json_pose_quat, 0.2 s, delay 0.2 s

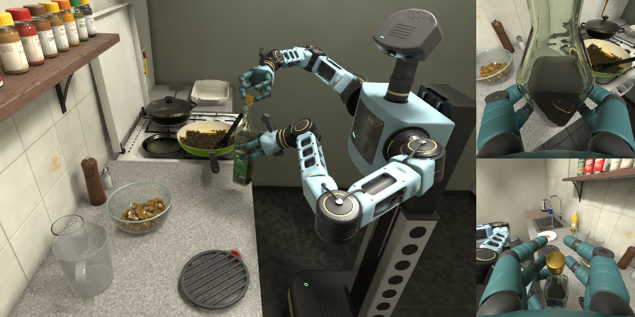R 481 -41 385, 37 91 -18, 93 -37 -1, 22, tips 19 -19 131, 19 19 131, -19 21 131, -19 -21 131. L 487 -26 196, 76 -43 -49, -50 -87 -1, 54, tips 19 35 130, 19 -35 131, -19 -35 131, -19 35 131. Camera 546 878 713, -3 -85 -53, -100 1 4
{"right": {"position": [0.481, -0.041, 0.385], "rotation": [0.360, -0.638, -0.429, -0.528], "gripper": 0.022, "thumb": [0.019, -0.019, 0.131], "index": [0.019, 0.019, 0.131], "middle": [-0.019, 0.021, 0.131], "ring": [-0.019, -0.021, 0.131]}, "left": {"position": [0.487, -0.026, 0.196], "rotation": [0.125, 0.834, -0.225, 0.487], "gripper": 0.054, "thumb": [0.019, 0.035, 0.130], "index": [0.019, -0.035, 0.131], "middle": [-0.019, -0.035, 0.131], "ring": [-0.019, 0.035, 0.131]}}

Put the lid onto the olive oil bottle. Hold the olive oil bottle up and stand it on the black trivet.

{"right": {"position": [0.486, -0.027, 0.380], "rotation": [0.356, -0.641, -0.432, -0.525], "index": [0.019, 0.019, 0.132], "middle": [-0.019, -0.004, 0.121], "ring": [-0.019, 0.003, 0.121]}, "left": {"position": [0.486, -0.026, 0.198], "rotation": [0.125, 0.834, -0.225, 0.488], "gripper": 0.039, "thumb": [0.019, 0.002, 0.119], "index": [0.019, 0.014, 0.107], "middle": [-0.019, 0.015, 0.107], "ring": [-0.019, -0.014, 0.108]}}
